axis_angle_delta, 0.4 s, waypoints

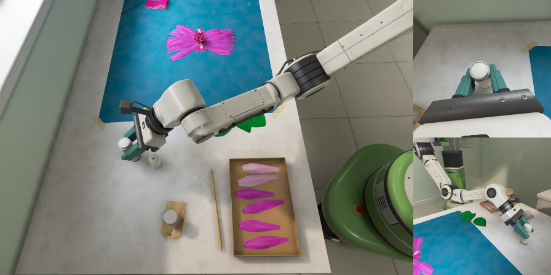R 712 694 58, 38 69 -62, 88 -48 0, 36. Camera 337 728 651, 36 -30 -88, -71 -70 -5

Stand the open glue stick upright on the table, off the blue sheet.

position: 0.0 0.0 0.0; rotation: -0.89 -0.31 -0.32 0.2; gripper: 6.4
